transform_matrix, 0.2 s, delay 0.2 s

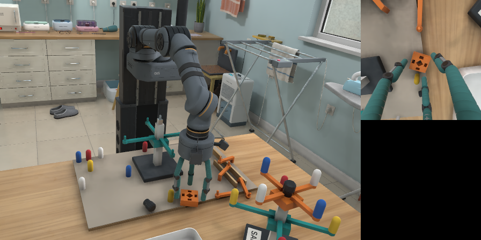R 669 -89 873, 0 1 -100, 82 57 0, 78. Base. Camera 1320 -473 1467, -81 40 -43, 41 91 9
matrix: -0.566 0.825 -0.001 0.669 0.825 0.566 0.005 -0.089 0.005 0.002 -1.000 0.873; gripper: 0.078
base: 0.000 0.000 0.000

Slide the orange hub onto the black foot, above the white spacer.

matrix: -0.566 0.825 0.002 0.670 0.825 0.566 0.005 -0.089 0.003 0.004 -1.000 0.868
